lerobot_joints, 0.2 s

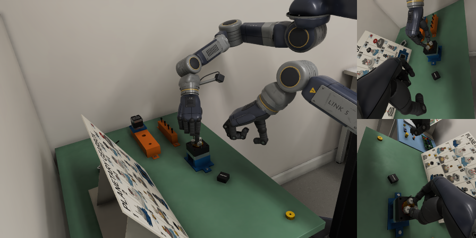R joints 70 84 -99 91 114 -52 -50, 479 -254 104, 1 4 -100, 50 87 4, 4, tips 15 32 124, 15 60 126, 6 43 67, -10 41 60, -22 40 54. L joints 20 70 -74 103 59 -75 22, 433 -59 171, 0 0 -100, -57 82 0, 27, tips 16 -18 107, 16 -76 108, 6 -44 74, -10 -40 66, -22 -39 60. Torso joints 559. Base. Camera 846 462 607, -35 -81 -47, -90 44 -9
{"right_j1.pos": 70.0, "right_j2.pos": 84.4, "right_j3.pos": -99.2, "right_j4.pos": 91.4, "right_j5.pos": 113.8, "right_j6.pos": -52.4, "right_j7.pos": -50.0, "right_grip.pos": 5, "right_thumb_x.pos": 15.1, "right_thumb_y.pos": 32.1, "right_thumb_z.pos": 124.2, "right_index_x.pos": 15.5, "right_index_y.pos": 59.9, "right_index_z.pos": 126.2, "right_middle_x.pos": 6.5, "right_middle_y.pos": 43.3, "right_middle_z.pos": 67.5, "right_ring_x.pos": -10.0, "right_ring_y.pos": 41.2, "right_ring_z.pos": 60.3, "right_little_x.pos": -21.8, "right_little_y.pos": 40.4, "right_little_z.pos": 54.1, "left_j1.pos": 19.6, "left_j2.pos": 70.3, "left_j3.pos": -73.7, "left_j4.pos": 103.3, "left_j5.pos": 59.3, "left_j6.pos": -75.0, "left_j7.pos": 22.3, "left_grip.pos": 28, "left_thumb_x.pos": 15.9, "left_thumb_y.pos": -17.7, "left_thumb_z.pos": 106.7, "left_index_x.pos": 16.3, "left_index_y.pos": -75.6, "left_index_z.pos": 107.8, "left_middle_x.pos": 6.3, "left_middle_y.pos": -43.8, "left_middle_z.pos": 73.9, "left_ring_x.pos": -10.1, "left_ring_y.pos": -40.0, "left_ring_z.pos": 65.9, "left_little_x.pos": -21.7, "left_little_y.pos": -38.7, "left_little_z.pos": 59.7, "t1.pos": 558.7, "forward.pos": 0.0, "left.pos": 0.0, "turn_left.pos": 0.0}

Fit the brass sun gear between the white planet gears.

{"right_j1.pos": 70.0, "right_j2.pos": 84.2, "right_j3.pos": -99.3, "right_j4.pos": 91.3, "right_j5.pos": 113.7, "right_j6.pos": -52.3, "right_j7.pos": -50.1, "right_grip.pos": 14, "right_thumb_x.pos": 15.1, "right_thumb_y.pos": 26.3, "right_thumb_z.pos": 124.4, "right_index_x.pos": 14.8, "right_index_y.pos": 66.4, "right_index_z.pos": 125.4, "right_middle_x.pos": 6.5, "right_middle_y.pos": 42.3, "right_middle_z.pos": 71.1, "right_ring_x.pos": -10.0, "right_ring_y.pos": 39.6, "right_ring_z.pos": 63.4, "right_little_x.pos": -20.7, "right_little_y.pos": 38.4, "right_little_z.pos": 57.0, "left_j1.pos": 19.6, "left_j2.pos": 70.3, "left_j3.pos": -73.7, "left_j4.pos": 103.3, "left_j5.pos": 59.3, "left_j6.pos": -75.0, "left_j7.pos": 22.3, "left_grip.pos": 28, "left_thumb_x.pos": 15.9, "left_thumb_y.pos": -17.6, "left_thumb_z.pos": 106.7, "left_index_x.pos": 16.3, "left_index_y.pos": -75.6, "left_index_z.pos": 107.8, "left_middle_x.pos": 6.3, "left_middle_y.pos": -43.8, "left_middle_z.pos": 74.0, "left_ring_x.pos": -10.2, "left_ring_y.pos": -40.1, "left_ring_z.pos": 65.7, "left_little_x.pos": -21.4, "left_little_y.pos": -38.7, "left_little_z.pos": 59.8, "t1.pos": 558.7, "forward.pos": 0.0, "left.pos": 0.0, "turn_left.pos": 0.0}
